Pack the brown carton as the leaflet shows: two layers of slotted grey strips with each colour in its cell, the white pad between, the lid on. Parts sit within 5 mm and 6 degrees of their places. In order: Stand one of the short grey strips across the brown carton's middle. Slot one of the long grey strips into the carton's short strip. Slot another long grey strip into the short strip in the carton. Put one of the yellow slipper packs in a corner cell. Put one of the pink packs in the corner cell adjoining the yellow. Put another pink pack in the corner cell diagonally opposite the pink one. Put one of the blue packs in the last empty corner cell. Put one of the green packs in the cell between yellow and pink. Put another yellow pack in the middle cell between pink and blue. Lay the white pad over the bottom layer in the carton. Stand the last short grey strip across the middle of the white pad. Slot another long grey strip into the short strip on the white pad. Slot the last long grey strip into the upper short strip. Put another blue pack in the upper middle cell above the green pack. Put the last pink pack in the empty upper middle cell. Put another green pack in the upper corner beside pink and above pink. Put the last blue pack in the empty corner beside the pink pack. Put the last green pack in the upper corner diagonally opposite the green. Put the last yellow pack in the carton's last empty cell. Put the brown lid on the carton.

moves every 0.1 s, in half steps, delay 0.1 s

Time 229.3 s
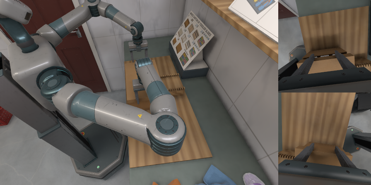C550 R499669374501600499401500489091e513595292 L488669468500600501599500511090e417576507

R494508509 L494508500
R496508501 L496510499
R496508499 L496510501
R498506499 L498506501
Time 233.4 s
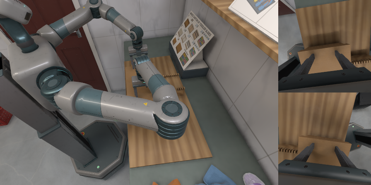C550 R497673385500600501401500488090e518596303 L489673459501600499599499512090e421578504

hold
R496490499 L498492499
R496476499 L498476499
R498448501 L498448499
R498422501 L496420501e488456499
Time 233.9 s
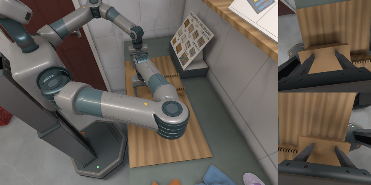C550 R497669385500600501401500488090e518594302 L489669459501600499599499512090e420576504

R496404501 L496404499e489450495
R496400499 L496400501e488446492
R496410499 L498410499e490454491
R498422501 L498422499
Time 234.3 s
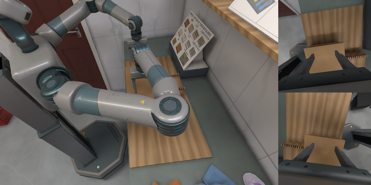C550 R497655385500600501401500488090e517589302 L489655459501600499599499512090e418569504

R498444501 L498444499
R498460501 L498462501
L496480501
hold
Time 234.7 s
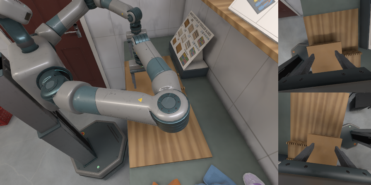C550 R497645385500600501401500488090e517584302 L489645459501600499599499512090e416563503

hold
hold
hold
hold
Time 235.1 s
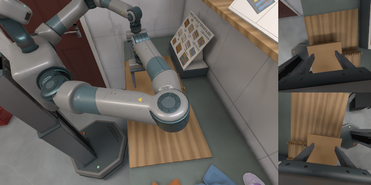C550 R497645385500600501401500488090e517583302 L489645459501600499599499512090e416562503

hold
hold
L498498499
hold
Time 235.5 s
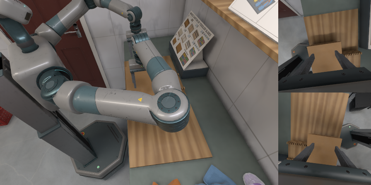C550 R497645385500600501401500488090e517583302 L489645459501600499599499512090e416562503

done
